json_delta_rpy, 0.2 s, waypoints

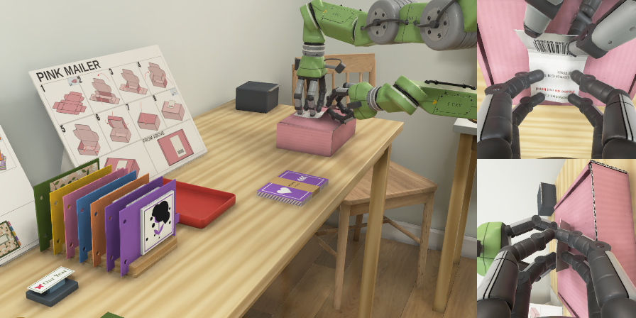R 482 -149 888, 82 -48 -31, -34 1 -94, 0, tips 19 -9 146, 18 5 145, -18 14 148, -18 -5 145. L 555 -150 866, 0 1 -100, -2 100 1, 34, tips 19 26 146, 18 -24 146, -18 -24 146, -18 25 146. Base. Camera 26 1335 1278, 42 -84 -34, -89 -46 2

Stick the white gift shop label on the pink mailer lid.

{"right": {"position": {"x": 0.0, "y": 0.2, "z": 1.0}, "rotation": {"roll": 0.1, "pitch": -0.1, "yaw": 0.1}, "grip": 0.10, "thumb": {"thumb_x": 0.0, "thumb_y": -5.7, "thumb_z": 1.0}, "index": {"index_x": 0.0, "index_y": 9.7, "index_z": 1.6}, "middle": {"middle_x": 0.0, "middle_y": 0.5, "middle_z": -1.1}, "ring": {"ring_x": 0.0, "ring_y": -9.7, "ring_z": 1.0}}, "left": {"position": {"x": -1.4, "y": 0.6, "z": -8.7}, "rotation": {"roll": -0.3, "pitch": 0.1, "yaw": 0.0}, "thumb": {"thumb_x": -0.1, "thumb_y": -1.3, "thumb_z": 0.1}, "index": {"index_x": 0.0, "index_y": 0.5, "index_z": 0.5}, "middle": {"middle_x": 0.0, "middle_y": 1.3, "middle_z": -0.4}, "ring": {"ring_x": 0.0, "ring_y": -1.0, "ring_z": 0.2}}, "base": {"forward": -0.2, "left": -0.2, "turn_left": 0.0}}
